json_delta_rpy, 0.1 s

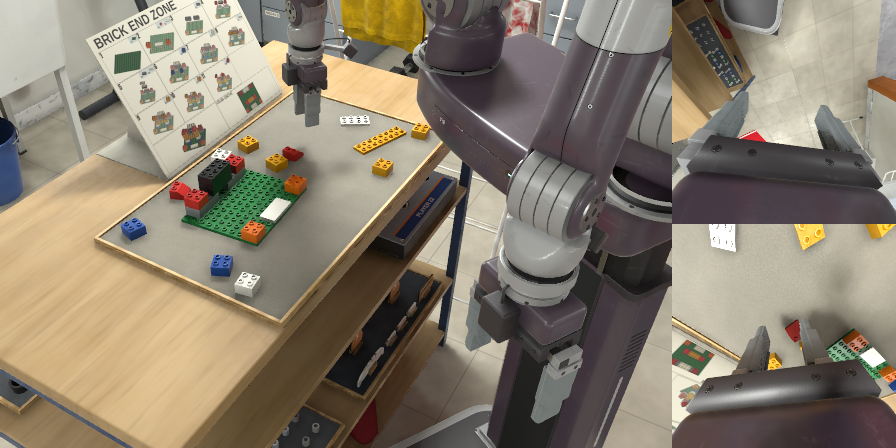R 127 -553 90, 1 0 -100, 7 100 0, 43. L 316 265 259, 0 0 -100, 0 100 0, 94. Base. Camera 713 592 832, -39 -68 -62, -87 49 1

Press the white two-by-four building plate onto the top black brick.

{"right": {"position": {"x": -25.5, "y": -7.6, "z": -5.8}, "rotation": {"roll": 0.5, "pitch": 0.0, "yaw": -4.2}}}
